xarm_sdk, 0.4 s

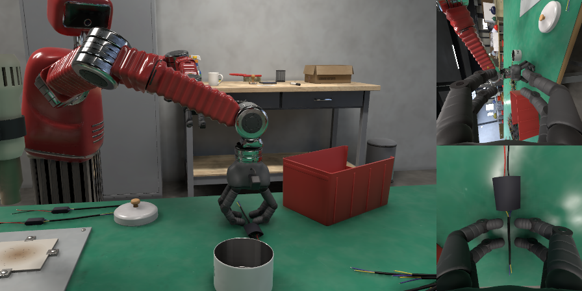R 541 -590 -2, 0 0 -100, -100 0 0, 16, tips 18 -16 131, 18 16 130, -18 16 130, -18 -16 130. L 450 -328 212, -1 -97 -23, 0 23 -97, 42, tips 18 29 146, 18 -29 146, -18 -29 146, -18 29 146. Camera 373 -1351 366, 13 96 -23, 99 -13 0
right.set_servo_cartesian([541.0, -590.1, -2.4, 179.7, -0.2, -90.1])
right.set_gripper_position(106)
right.move_thumb(18.4, -16.0, 130.8)
right.move_index(18.4, 15.7, 130.3)
right.move_middle(-18.4, 15.7, 130.3)
right.move_ring(-18.4, -15.7, 130.3)
left.set_servo_cartesian([450.1, -328.1, 211.6, -103.2, -0.2, 179.7])
left.set_gripper_position(286)
left.move_thumb(18.4, 29.3, 146.5)
left.move_index(18.4, -29.1, 146.4)
left.move_middle(-18.4, -29.1, 146.4)
left.move_ring(-18.4, 29.2, 146.4)

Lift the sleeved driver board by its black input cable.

right.set_servo_cartesian([540.9, -590.0, -3.5, 179.7, -0.2, -90.1])
right.set_gripper_position(92)
right.move_thumb(18.4, -13.9, 130.6)
right.move_index(18.4, 15.3, 130.3)
right.move_middle(-18.4, 15.3, 130.3)
right.move_ring(-18.4, -15.4, 130.3)
left.set_gripper_position(282)
left.move_thumb(18.4, 29.1, 146.5)
left.move_index(18.4, -29.4, 146.7)
left.move_middle(-18.4, -29.4, 146.7)
left.move_ring(-18.4, 29.5, 146.7)
